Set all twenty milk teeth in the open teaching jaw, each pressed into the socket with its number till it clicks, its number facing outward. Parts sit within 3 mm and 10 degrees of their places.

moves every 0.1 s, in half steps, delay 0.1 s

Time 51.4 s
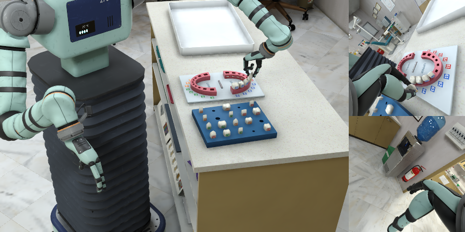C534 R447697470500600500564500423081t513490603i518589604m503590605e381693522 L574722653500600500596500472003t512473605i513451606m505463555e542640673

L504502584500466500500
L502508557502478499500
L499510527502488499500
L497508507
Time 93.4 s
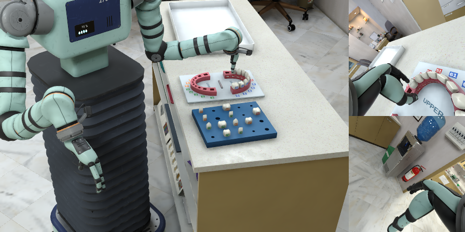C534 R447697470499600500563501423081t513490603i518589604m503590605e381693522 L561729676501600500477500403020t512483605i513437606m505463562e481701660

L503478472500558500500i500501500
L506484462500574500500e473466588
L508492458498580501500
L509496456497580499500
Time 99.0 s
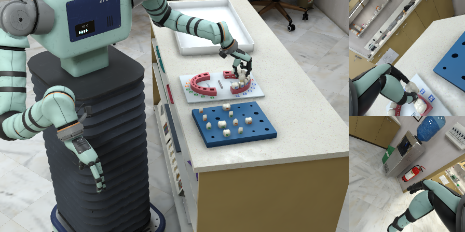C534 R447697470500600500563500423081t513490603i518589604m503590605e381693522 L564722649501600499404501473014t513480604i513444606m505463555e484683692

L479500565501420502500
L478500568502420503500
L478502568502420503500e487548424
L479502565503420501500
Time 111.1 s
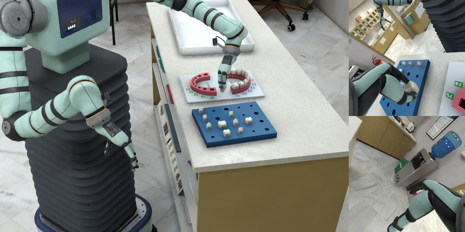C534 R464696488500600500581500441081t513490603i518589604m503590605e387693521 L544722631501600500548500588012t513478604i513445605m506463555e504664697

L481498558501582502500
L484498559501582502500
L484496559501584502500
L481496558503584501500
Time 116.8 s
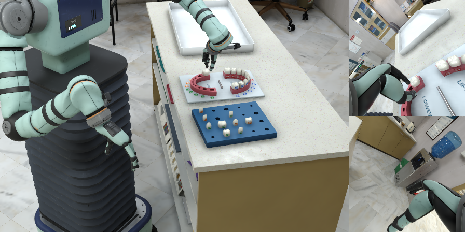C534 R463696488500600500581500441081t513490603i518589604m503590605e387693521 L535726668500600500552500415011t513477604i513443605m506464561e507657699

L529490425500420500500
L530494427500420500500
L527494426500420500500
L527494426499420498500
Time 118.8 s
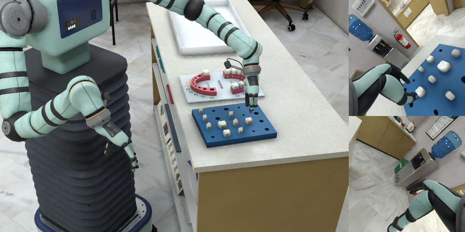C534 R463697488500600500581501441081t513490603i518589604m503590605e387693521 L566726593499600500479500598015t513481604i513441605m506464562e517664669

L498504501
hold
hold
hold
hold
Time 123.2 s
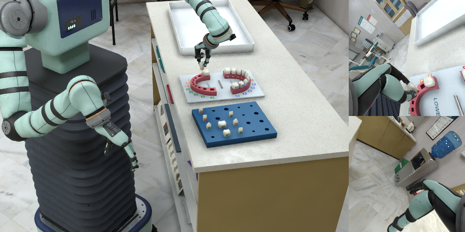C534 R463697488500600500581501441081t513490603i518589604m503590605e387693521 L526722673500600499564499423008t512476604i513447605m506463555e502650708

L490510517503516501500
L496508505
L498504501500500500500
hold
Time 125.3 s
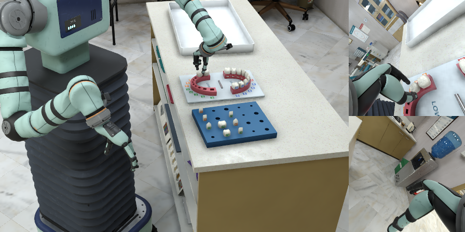C534 R463697488500600500581500441081t513490603i518589604m503590605e387693521 L527731672500600500559500419014t513480605i513442606m506463556e502657705

L501512494m499500505e494520492
L498516501m500500502
L497522502m500500502
L497522499
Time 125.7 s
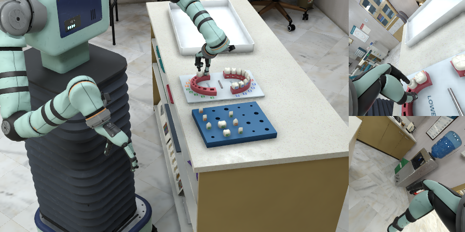C534 R463697488500600500581500441081t513490603i518589604m503590605e387693521 L528732671500600501559501419014t513480605i513442605m505464561e502659703

hold
hold
L500494500t500498500i499500501
L501470497496496498500t500495499i500501500
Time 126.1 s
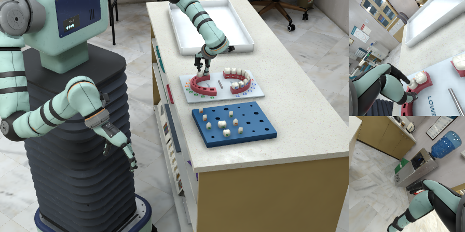C534 R463697488500600500581500441081t513490603i518589604m503590605e387693521 L527732671499600502559502419014t513480605i513443605m505464562e502659703

L505460482496482498500t500499500i500501500
L509466463497464499500
L513478441500442500500
L521484423500426500500
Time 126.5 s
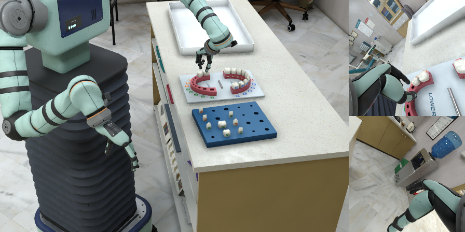C534 R463696488500600500581500441081t513490603i518589604m503590605e387693521 L529726665500600500574500433012t513478605i513443605m505464562e507655699

L526490417500420500500
L526494417500418500500
L526496417499418498500
L523496417499418498500
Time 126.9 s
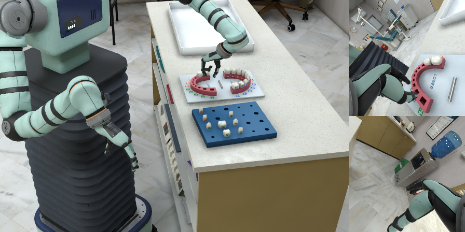C534 R464697488499600500581501441081t513490603i518589604m503590605e387693521 L535725647500600501599500488012t512478605i513443605m505464562e513657689

L523496417497418499500e501524473
L523496417497418499500e498526479
L523496417499418498500
L525496416501418497500
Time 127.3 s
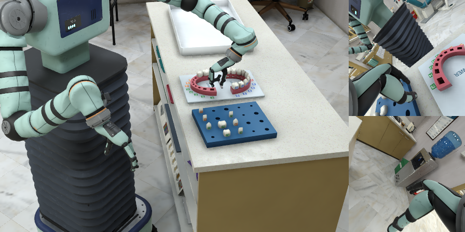C534 R463697488500600500581501441081t513490603i518589604m503590605e387693521 L541724628499600501587500549012t512478605i513443605m505464562e513662684

L526498417498418497500
L526498417498418497500
L524498418498418497500
L523498417498418497500
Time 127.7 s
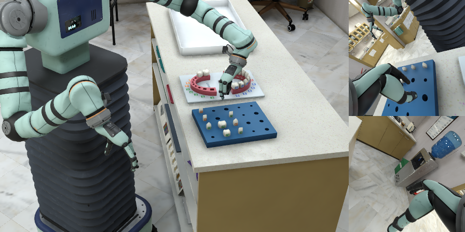C534 R463697488500600500581500441081t513490603i518589604m503590605e387693521 L547725609499600501542499591012t513478605i513443605m505464562e513665681

L521498423498424497500
L519498432498434497500
L514502449498450497500
L509508467498466497500
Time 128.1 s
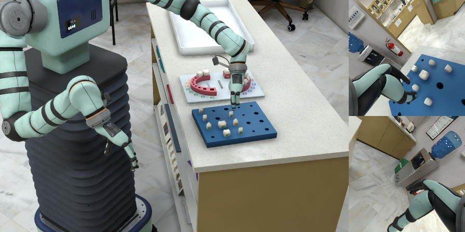C534 R463697488499600500581501441081t513490603i518589604m503590605e387693521 L552725593499600500489500599012t513478605i513443605m505464562e514666675

L503510483499482498500
L499510496
hold
L497500502
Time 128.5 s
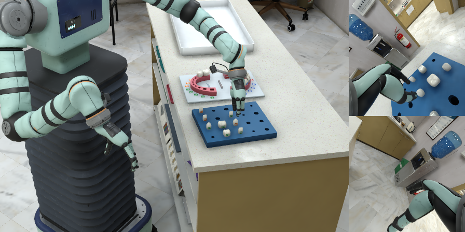C534 R463697488500600500581501441081t513490603i518589604m503590605e387693521 L553728590499600500477500597012t513478605i513443605m505464562e513668674

hold
hold
L498516501
L499534503502500499500
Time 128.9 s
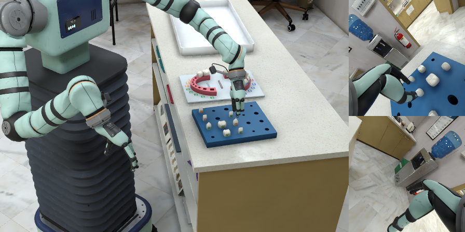C534 R463697488500600500581501441081t513490603i518589604m503590605e387693521 L553728590500600500478500597012t513478605i513443605m505464562e513669673

L499536503
L498534501t500497500i500503500
L498524501t500495500i500505500
L497512499t500495500i500505500
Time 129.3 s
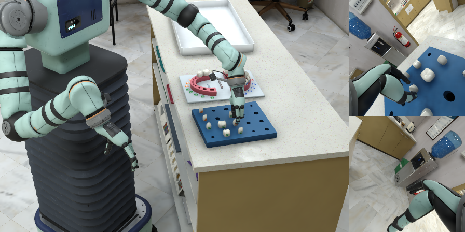C534 R463697488500600500581501441081t513490603i518589604m503590605e387693521 L554737590500600501478499597010t513477605i513444606m505464562e511672671

L497504499t500495500i500506500
Lt500495500i500506500
Lt500498499i500503499
L498496501t501494498i501506498m500500499
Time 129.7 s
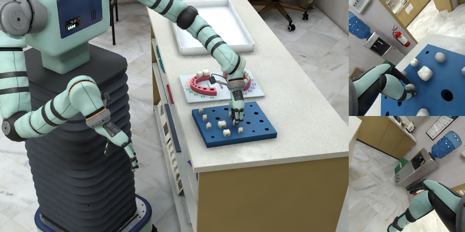C534 R463697488500600500581500441081t513490603i518589604m503590605e387693521 L553738590500600500478500597005t512473605i513448606m505464562e511673670

L498490501t501493497i501507497m500500497
L498480501t501491498i501508498
L498466501m500500497
L498456501m500500497
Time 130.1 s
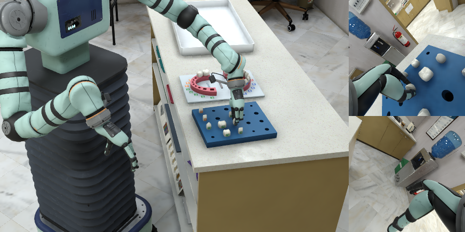C534 R463697488499600500581501441081t513490603i518589604m503590605e387693521 L553735590500600501478500597004t513473604i513449606m505464560e512671672

L498452501
L497450502500504500500
L490460521500518500500m500500497
L481470544500536500500
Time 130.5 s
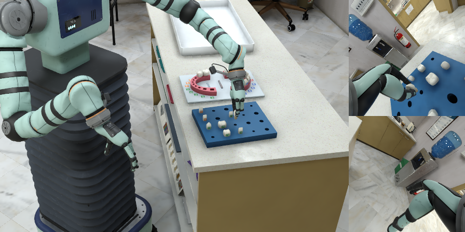C534 R463697488500600500581501441081t513490603i518589604m503590605e387693521 L553726591501600500481500598004t513473605i513449606m505463557e513666676

L471478568498558501500
L463484588499576503500
L461490596501584502500
L460496595501586502500
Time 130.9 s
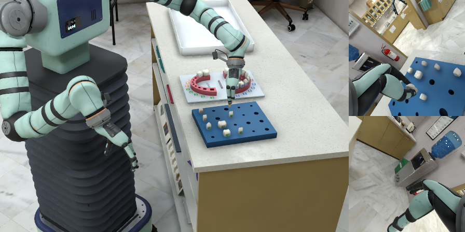C534 R463697488500600500581500441081t513490603i518589604m503590605e387693521 L547722607501600500528499596004t513473605i513449606m505463555e512662686

L460498595499586503500
L460498595501584502500
L460496595501584502500
L460498597502586503500
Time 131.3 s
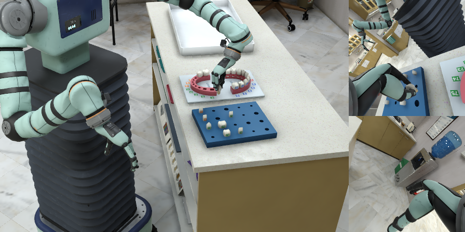C534 R463697488499600500581501441081t513490603i518589604m503590605e387693521 L538721628502600499580499560004t513473605i513449606m505463555e511658692

L460498597504586502500
L458498596503584501500
L457500597501584502500
L458500596501584502500
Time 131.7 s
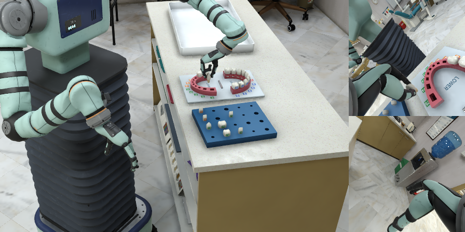C534 R463697488499600500581501441081t513490603i518589604m503590605e387693521 L530722649501600499600499500004t513473605i513449606m505463555e508653699

L463498588503578501500
L468500577503570501500
L474504558502552503500
L481508539502536503500
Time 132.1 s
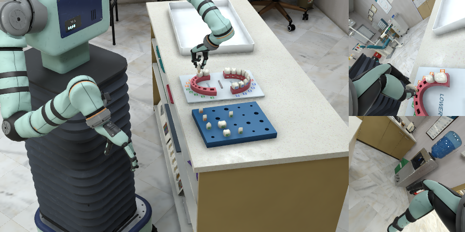C534 R463697488500600500581501441081t513490603i518589604m503590605e387693521 L522722667501600499585499447004t513473605i513449606m505463555e504648707

L490510521503518501500
L496510508502506499500
hold
hold
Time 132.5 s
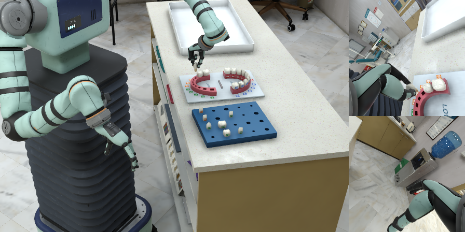C534 R463697488499600500581501441081t513490603i518589604m503590605e387693521 L521725671500600500578500437004t513473605i513449606m505463555e502649708

hold
L497512499500494500500
L498528501500490500500
L498528501
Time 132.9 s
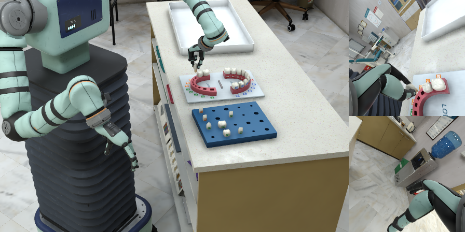C534 R463697488500600500581500441081t513490603i518589604m503590605e387693521 L521727671500600500580500440004t513473605i513449606m505463555e502652707

L497524499
L497520499
L497518499t500495498i501506498
L497516499t500498499i500502499
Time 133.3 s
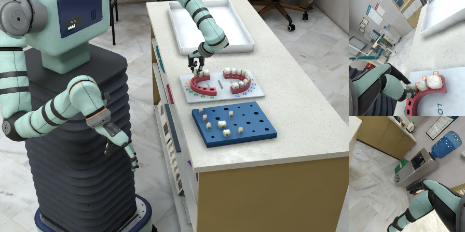C534 R463697488499600500581501441081t513490603i518589604m503590605e387693521 L521733671500600500581500441004t513473605i513449606m505463555e501656706

L497514499t500501500i500499500
L497508499t500501500i500498500e492514498
L497498499t500502500i500498500
L497486499t500502500i500498500
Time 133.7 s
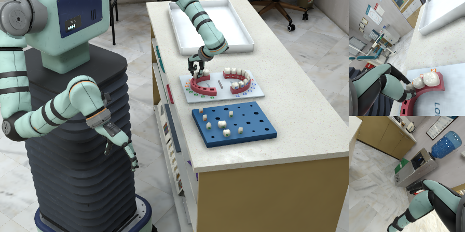C534 R464697488499600500581501441081t513490603i518589604m503590605e387693521 L521736671500600500581500441006t513474605i513447606m505463555e500659705

L497478499t500499500i500505500m500500508
L498478501i500507500
L497486499t500499500i501507500
L497492499i501508499
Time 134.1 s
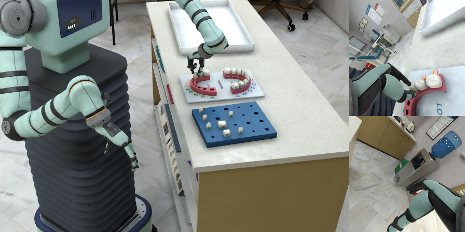C534 R463697488499600500581501441081t513490603i518589604m503590605e387693521 L521733671500600500581500441004t513474605i513451606m505464561e501656706

Lt500496499i501504498
Lt500492498i501507497m500500498
L500498500t501491498i501506497m500500497
hold
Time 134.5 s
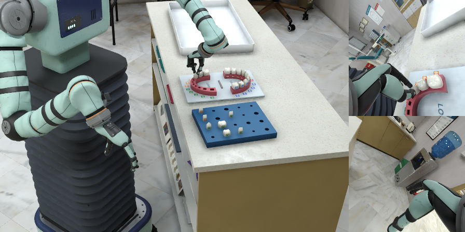C534 R463697488500600500581501441081t513490603i518589604m503590605e387693521 L521732671500600500581500441000t513470604i514457604m505463562e501656706

Lt501496499m500500497
L497504499m500500497
L498512501
L498518501t500497499m500500497
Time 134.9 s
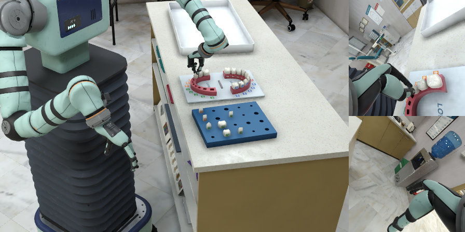C534 R463697488500600500581500441081t513490603i518589604m503590605e387693521 L521733671500600500581500441000t513469604i514456604m505463558e501656706

L497522499i501505499
L500522500
L500520500m500499498
hold
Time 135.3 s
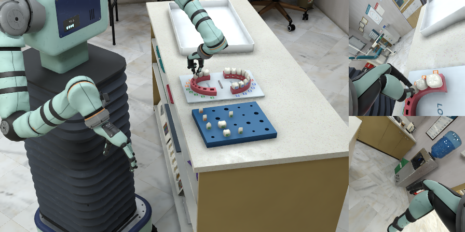C534 R463697488500600500581500441081t513490603i518589604m503590605e387693521 L520734671501600501581500441000t513470603i514456605m506463555e501657706

hold
L500488500t500498500i500503499
L501460497498496501500t500501500i500501500m500501501
L502456484498482501500i500499500
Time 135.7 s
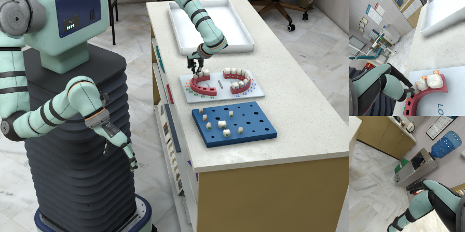C534 R463697488500600500581501441081t513490603i518589604m503590605e387693521 L520731671500600500581500441000t513469604i514457605m505462554e501654707

L499466469500464500500t500506500i499492500m500501503
L498478451500442500500t500508501i499489500m500500505
L500486435500426500500t500506501i499490500m500500502
L502492428498420501500t500503501m500500502
